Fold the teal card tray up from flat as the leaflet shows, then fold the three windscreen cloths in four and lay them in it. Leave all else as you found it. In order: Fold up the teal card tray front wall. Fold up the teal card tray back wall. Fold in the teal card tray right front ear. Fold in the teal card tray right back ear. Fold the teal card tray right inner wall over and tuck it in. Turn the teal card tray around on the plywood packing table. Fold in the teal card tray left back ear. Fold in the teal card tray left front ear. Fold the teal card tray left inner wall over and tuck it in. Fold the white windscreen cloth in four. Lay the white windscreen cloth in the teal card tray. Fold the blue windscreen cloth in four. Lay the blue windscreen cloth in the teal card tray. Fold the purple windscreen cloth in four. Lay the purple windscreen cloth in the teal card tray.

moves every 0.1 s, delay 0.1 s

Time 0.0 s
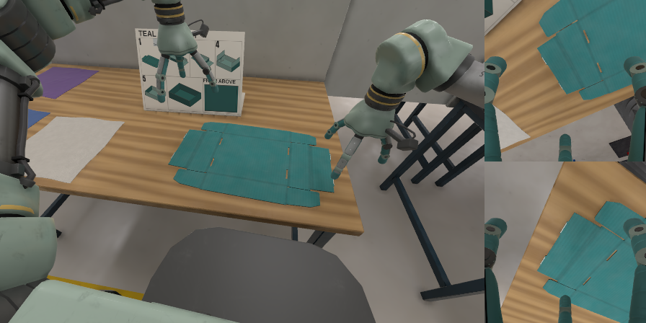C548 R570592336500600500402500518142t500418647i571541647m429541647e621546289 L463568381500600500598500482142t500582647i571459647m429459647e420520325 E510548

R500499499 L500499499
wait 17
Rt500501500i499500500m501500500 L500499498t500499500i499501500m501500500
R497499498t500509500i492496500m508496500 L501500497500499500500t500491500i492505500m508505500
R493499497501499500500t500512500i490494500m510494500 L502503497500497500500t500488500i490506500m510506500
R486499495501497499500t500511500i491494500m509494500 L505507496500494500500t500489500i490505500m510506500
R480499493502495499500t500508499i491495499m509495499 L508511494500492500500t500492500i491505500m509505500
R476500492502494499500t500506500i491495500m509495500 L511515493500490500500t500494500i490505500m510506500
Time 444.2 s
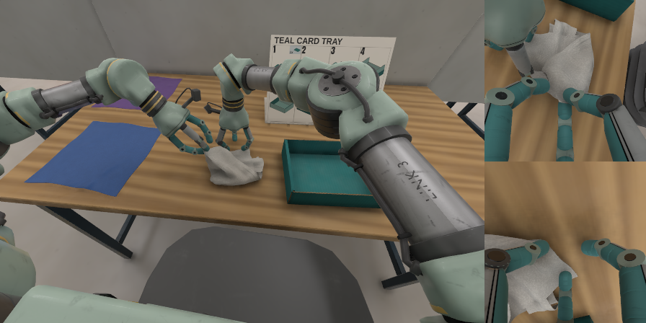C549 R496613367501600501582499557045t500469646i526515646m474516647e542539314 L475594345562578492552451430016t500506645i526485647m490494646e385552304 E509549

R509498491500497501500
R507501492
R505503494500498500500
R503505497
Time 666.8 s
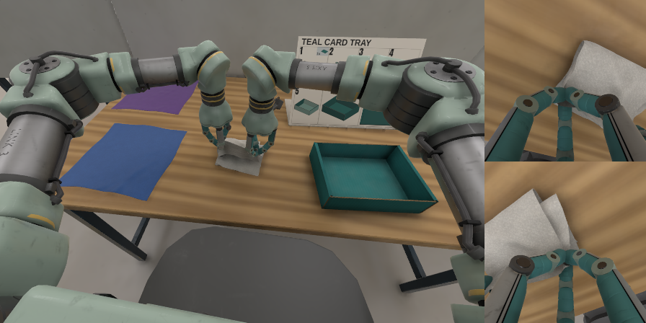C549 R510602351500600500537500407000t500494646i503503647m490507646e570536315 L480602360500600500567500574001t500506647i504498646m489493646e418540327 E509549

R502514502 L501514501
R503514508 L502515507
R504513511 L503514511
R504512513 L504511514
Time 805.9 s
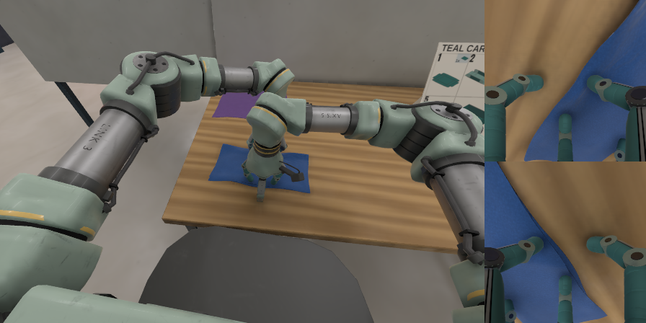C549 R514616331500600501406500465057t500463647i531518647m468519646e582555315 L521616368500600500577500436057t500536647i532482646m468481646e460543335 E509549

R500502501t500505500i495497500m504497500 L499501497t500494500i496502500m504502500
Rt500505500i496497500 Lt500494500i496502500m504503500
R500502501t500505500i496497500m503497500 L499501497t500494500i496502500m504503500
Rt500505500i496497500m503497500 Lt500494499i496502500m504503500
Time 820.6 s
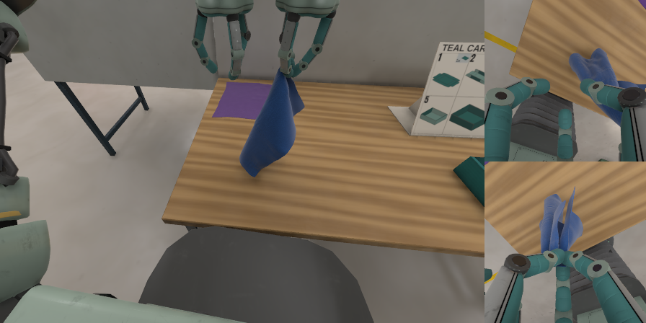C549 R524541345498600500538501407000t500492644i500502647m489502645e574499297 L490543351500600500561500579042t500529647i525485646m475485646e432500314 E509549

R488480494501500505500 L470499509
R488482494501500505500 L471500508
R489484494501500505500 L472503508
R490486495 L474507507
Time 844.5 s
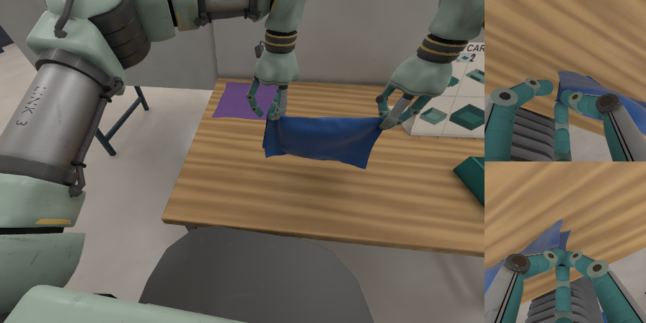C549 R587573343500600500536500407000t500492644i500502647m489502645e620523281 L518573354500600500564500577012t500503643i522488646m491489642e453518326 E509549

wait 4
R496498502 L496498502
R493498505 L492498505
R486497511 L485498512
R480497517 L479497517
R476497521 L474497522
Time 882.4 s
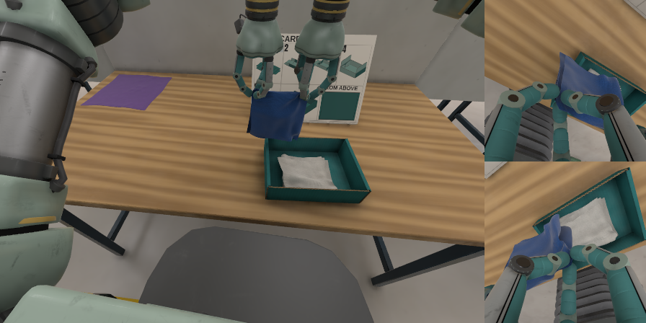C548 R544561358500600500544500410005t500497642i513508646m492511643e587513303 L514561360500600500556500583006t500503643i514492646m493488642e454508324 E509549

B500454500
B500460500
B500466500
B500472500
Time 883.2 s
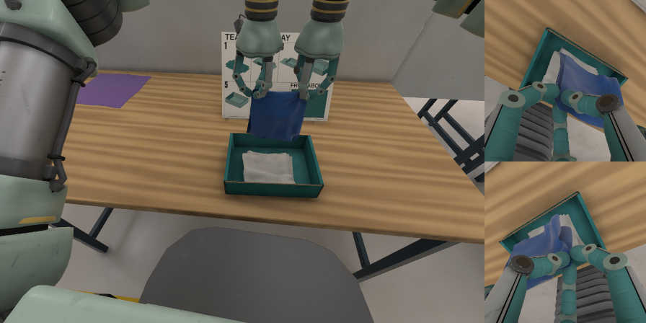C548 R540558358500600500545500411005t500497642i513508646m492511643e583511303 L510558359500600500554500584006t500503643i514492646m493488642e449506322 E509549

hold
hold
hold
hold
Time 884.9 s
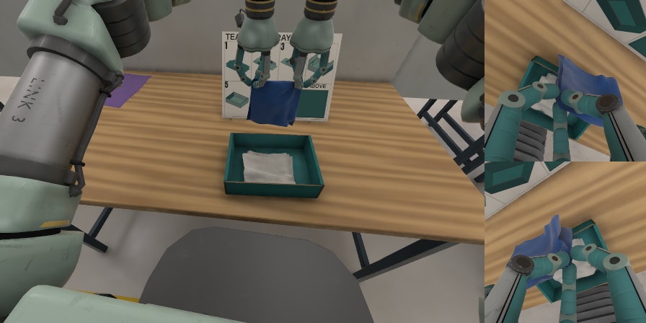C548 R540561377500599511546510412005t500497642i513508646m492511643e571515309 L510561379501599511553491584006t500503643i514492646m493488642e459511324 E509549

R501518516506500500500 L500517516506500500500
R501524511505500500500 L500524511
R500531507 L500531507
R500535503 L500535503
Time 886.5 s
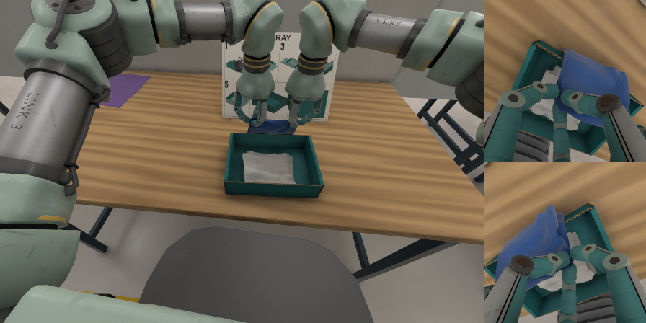C548 R539582359500600505546504412005t500497642i513508646m492511643e590525307 L509582361501600504553496584006t500503643i514492646m493488642e444519328 E509549

R498512470497500500500e512511498 L498512470
R498513473e512513498 L498513472
R498514476 L498514475500500500500
R499514478501500500500 L498515477501500499500
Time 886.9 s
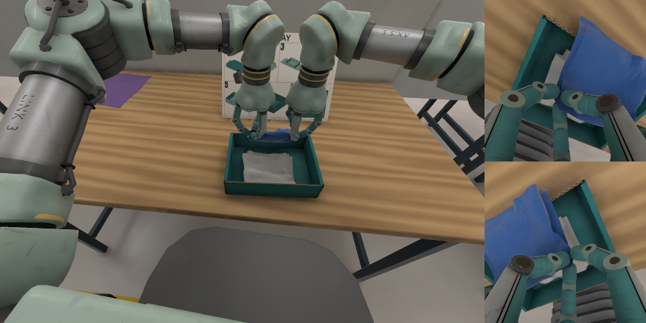C548 R538586350500600502546502411005t500497642i513508646m492511643e594528306 L508586352500600501553499585006t500503643i515492646m493488642e441521328 E509549

R498515479502500500500 L499515480502500499500
R499515481503500500500 L499515481503500500500
R499515482503500500500 L499514482503500500500
R499514483503500500500 L499514483503500500500
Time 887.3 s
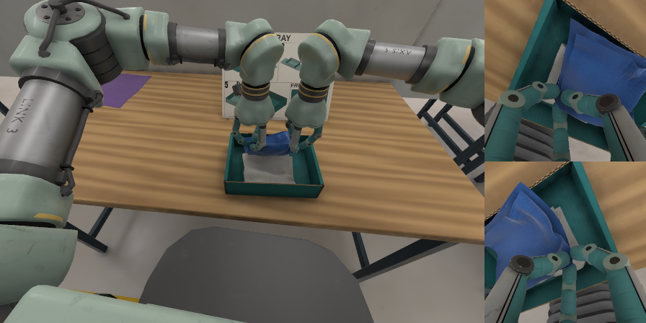C548 R538591345500600504546503411005t500497642i513508646m492511643e597531305 L508591346500600503553497584006t500503643i514492646m493488642e439524329 E509549

R499514484503500500500 L498514484503500500500
R499514484503500500500 L499514484503500499500
R499514485503500500500 L499514485503500499500
R499513486504500500500 L499513486504500499500
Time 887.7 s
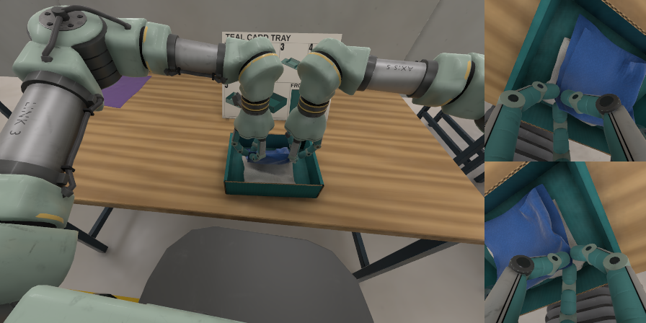C548 R537596340500600507546506412005t500497642i513508646m492511643e600534304 L508596342501600506553494584006t500503643i514492646m493488642e438526330 E509549

R499511489 L499511490
R499508492503500500500 L499508492503500500500
hold
hold
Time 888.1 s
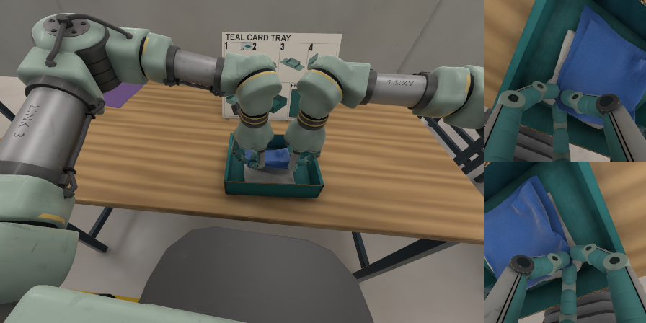C548 R537599337500599510546509412005t500497642i513508646m492511643e602536303 L507599339501600510554491584006t500503643i514492646m493488642e438527330 E509549

hold
hold
R500500498501500499500 L499500498
R500501496 L499501497501500500500
R499503494503500499500 L499503494503500500500
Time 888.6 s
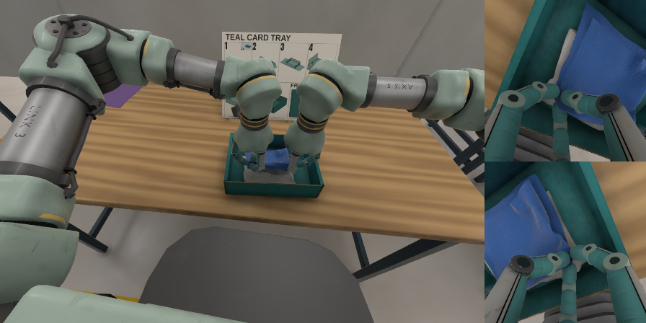C548 R537600337500599511546510412005t500497642i513508646m492511643e602536303 L507600339501599510554491584006t500503643i514492646m493488642e438528330 E509549

R499504492504500500500 L499504493504500500500
R499506493505500500500 L500506492505500500500
R499507494505500500500 L500507493506500500500
R500508496504500500500 L500508495
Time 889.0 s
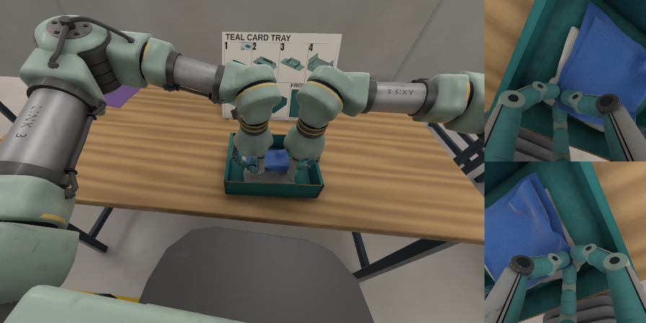C548 R537602335501599515546513412005t500497642i513508646m492511643e603538303 L507601337501599514553488584006t500503643i514492646m493488642e438528330 E509549

R500509497 L500509497
R500507498 L499508499
R500505499 L499506499
R499503499
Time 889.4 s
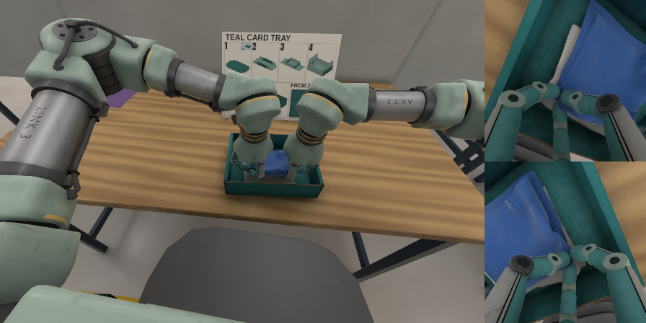C550 R538608333501598517545515412005t500497642i513508646m492511643e603543300 L508608335501599517555485582006t500503643i514492646m493488642e439533330 E509549

hold
hold
L500499499
hold
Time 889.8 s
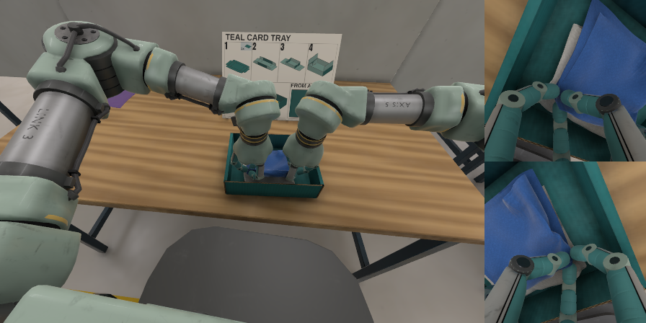C548 R537605335501598517546515413005t500497642i513508646m492511643e603540303 L507605336501599517553485583006t500503643i514492646m493488642e439530331 E509549

hold
hold
R500498499
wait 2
Rt500480505i503502500m490498505 Lt500520504i502499501m489503505
Rt500477505m488498505 Lt500523504i503498501m486504506
Rt500476505m488499505 L500498499499500500500t500524504m486503506
R500499500499500500500t500494501m496501501 L500498500t500506501i501499500m495499502
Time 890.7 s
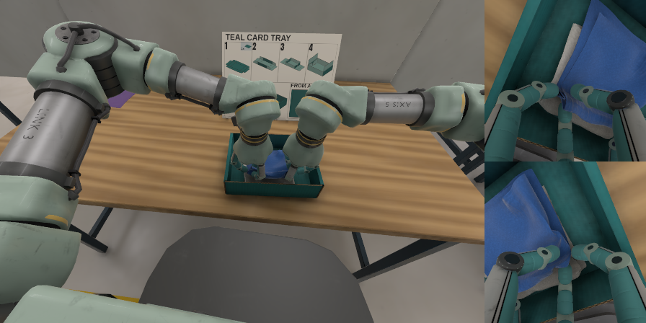C548 R537605335501598517546515413025t500477647i516509646m482509647e603540303 L507605336501599517554485583026t500524647i517490646m481492647e439530331 E509549

R500499500498500500500t500504500m501501500 L500498500498500500500t500496500m502499500
R500498501t500507499m503501499
R499498500498500500500 L500498501498499500500t500496500m503499499
R499498501498500500500 L500498501498500500500
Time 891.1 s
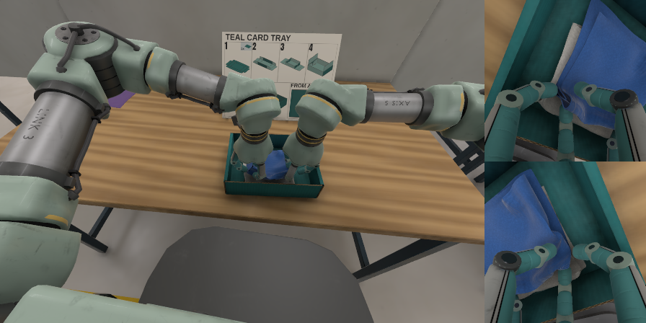C548 R537605335501599516546514412023t500480647i516510646m483510647e603540303 L507605337501599515553487583023t500520647i517490646m483491647e439530331 E509549

R499497501498500500500 L500498501498500500500
R500497501498500500500 L500498501498500500500
R500497501498500500500 L500497501498500500500
R500497500498500500500 L500496501498500500500
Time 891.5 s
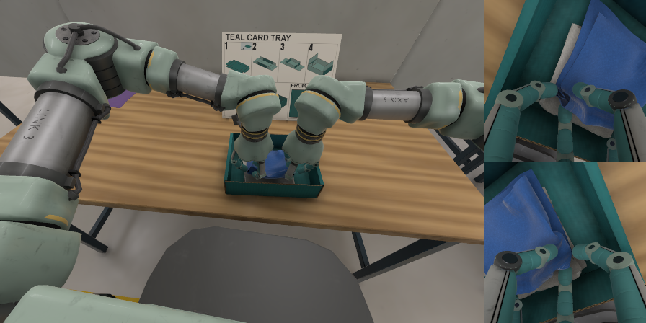C548 R537605336500599513546512412023t500481647i516510646m483510647e602539303 L508605337501599513553489584023t500519647i517490646m484490647e439530331 E509549

R500494501498500500500 L500494501498500500500
R500491501498500500500 L500491501497500500500
R499487502497500500500 L499487501
R499484501497500500500 L500484502497500500500
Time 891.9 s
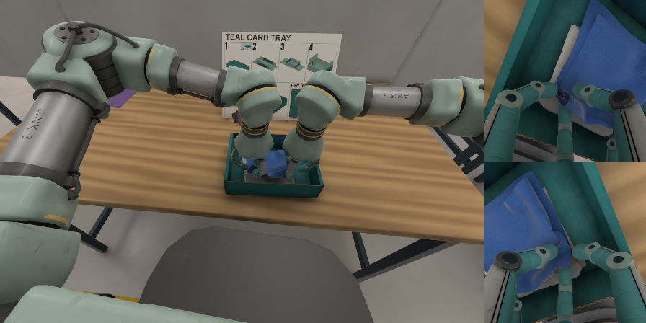C548 R537603336500599511546510412023t500481647i516510646m483510647e602538304 L508603338500599510553491584023t500519647i517490646m484490647e439529331 E509549

R499481502497500500500 L500481502497500500500
R500478502497500500500 L500478502497500500500
R502475503496500500500 L498475503497500500500
R503472504496500500500 L497472504496500500500
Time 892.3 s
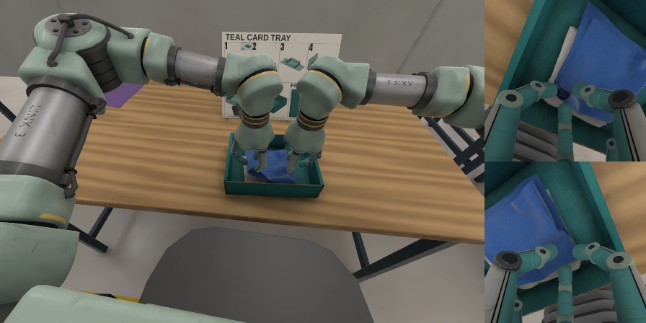C548 R537597337500600507546506412023t500481647i516510646m483510647e601534303 L508597339500600507553494584022t500519647i517490646m484490647e438526330 E509549

R506467505496500500500 L494468505496500500500
R508464505496500500500 L492464506496500500500
R510460506496500500500 L490460507496500500500
R512459506 L489459508496500500500
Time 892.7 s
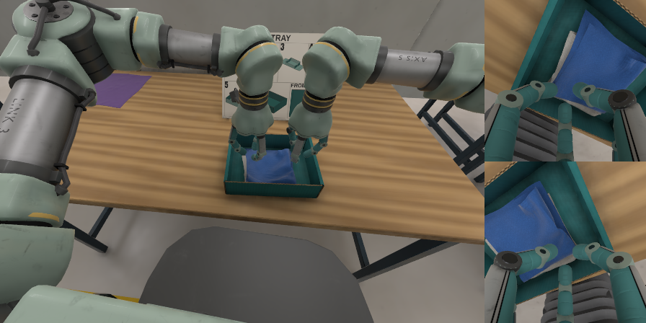C548 R539587339500600503546503411023t500481647i516510646m483510647e600528302 L506587340500600503553497585022t500519647i517490646m484490647e436521328 E509549

R510464505497500501500 L490464507
R508472504 L492472505498500500500
R505482502 L494483502
hold
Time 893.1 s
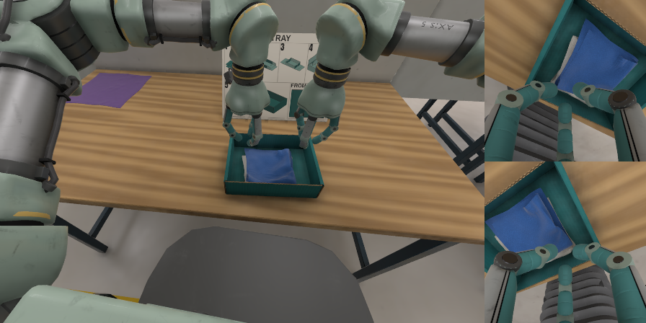C550 R543582338499600501545501411023t500481647i516510646m483510647e601526297 L504582341501600500555500584022t500519647i517490646m484490647e435519325 E509549

hold
L499498499
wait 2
B500502500
L500499499 B500506500
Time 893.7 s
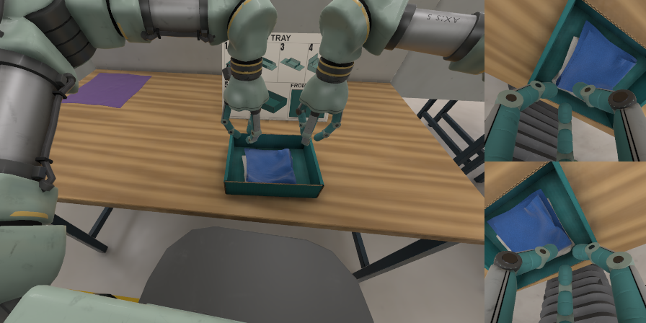C548 R543577341499600500546501411023t500481647i516510646m483510647e600522300 L503577343500600500553500585022t500519647i517490646m484490647e434515325 E509549

B501512500
L498499499500500500500 B501518500
B501525500
B501532500
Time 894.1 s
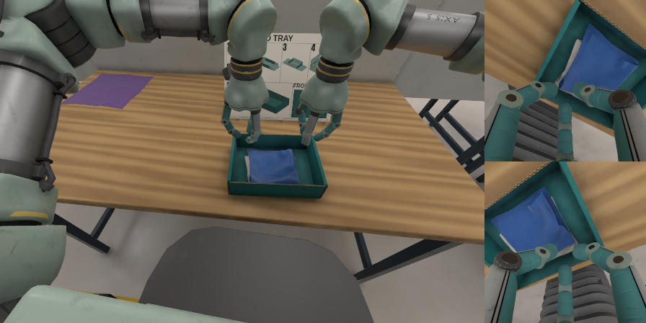C549 R538578342499600501546501411023t500481647i516510646m483510647e594523301 L499578344500600500554500584022t500519647i517490646m484490647e428516327 E509549

B502539501
B502545501
B502550501
B503555500
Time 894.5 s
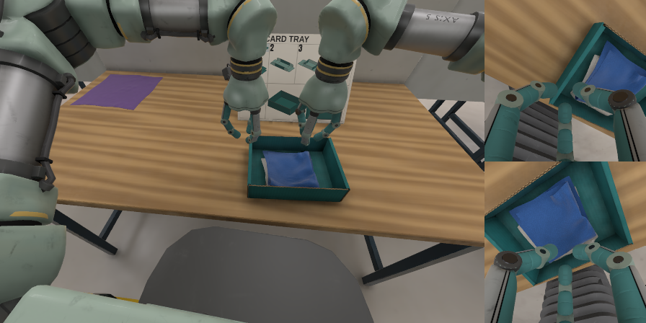C549 R537581340499600500546501411023t500481647i516510646m483510647e592525300 L498581342500600500554500584022t500519647i517490646m484490647e426519326 E509549

B503559500
B503564500
B503568501
B503572501
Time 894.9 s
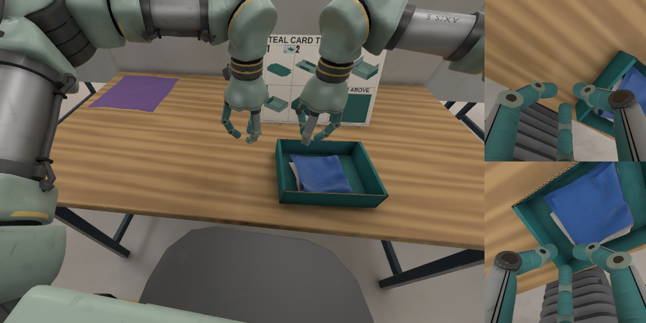C548 R536579344499600500546501411023t500481647i516510646m483510647e590523304 L496579346500600500553500585022t500519647i517490646m484490647e424516329 E509549

B503574501
B504576500
B504578501
B504580501
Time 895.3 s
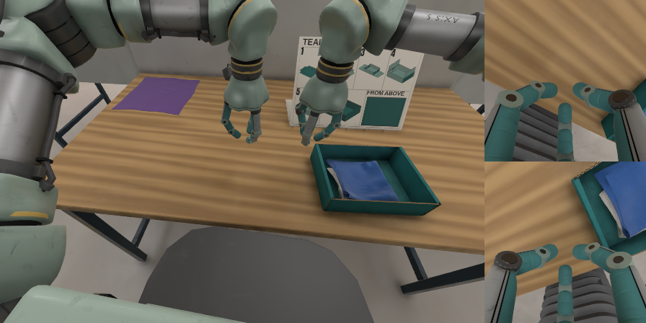C549 R535578343499600501547501412023t500481647i516510646m483510647e589523304 L495578345500600500553500585022t500519647i517490646m484490647e423516328 E509549

B503581501
B504581500
B504580500
B504579501
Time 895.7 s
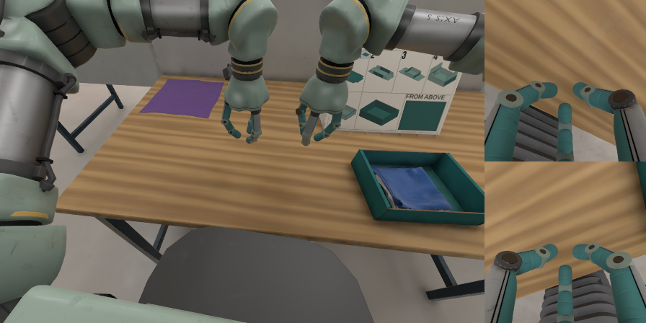C549 R533580343499600500547501411023t500481647i516510646m483510647e588524303 L494580345500600500553500585022t500519647i517490646m484490647e422518328 E509549

B503577501
B503575501
B504572500
B504569501
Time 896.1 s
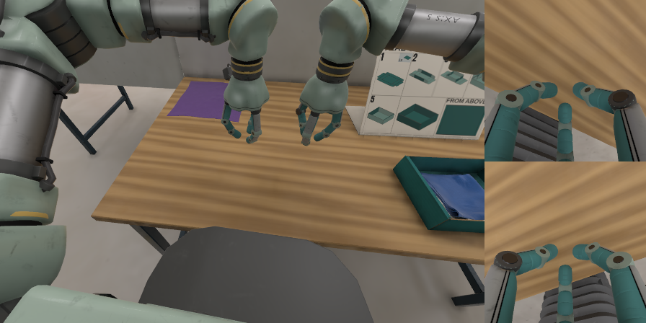C549 R534583343500600500547501412023t500481647i516510646m483510647e589527304 L495583344500600500552500585022t500519647i517490646m484490647e423520327 E509549

B503565501
B502561501
B502557500
B503552500
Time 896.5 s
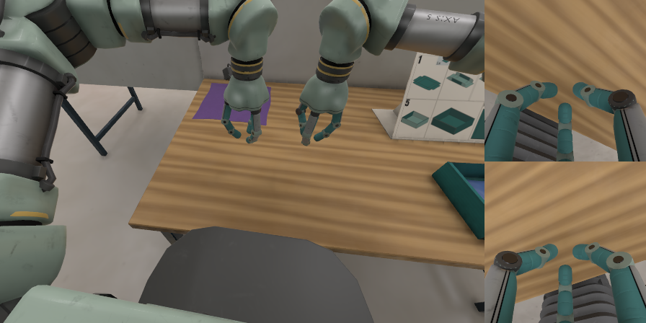C549 R537577341500600500546500411023t500481647i516510646m483510647e593522300 L498577343500600500553500585022t500519647i517490646m484490647e427515326 E509549

B502546500
B502540500
R502500499500500500500 B501534500
B502527500
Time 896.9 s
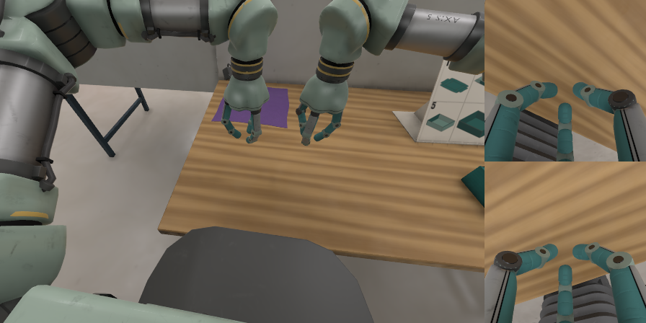C548 R540578342500600500546500411023t500481647i516510646m483510647e597523301 L500578344500600500554500584022t500519647i517490646m484490647e431516327 E509549

B501520501
B501514501
B500508500
hold
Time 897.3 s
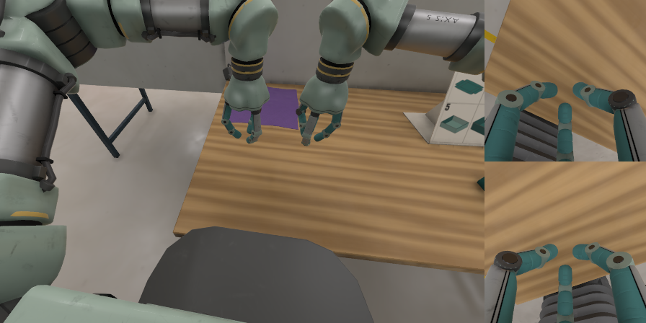C549 R542580339500600500547500412023t500481647i516510646m483510647e600524299 L503580341500600500553500585022t500519647i517490646m484490647e434518324 E509549

hold
hold
hold
hold
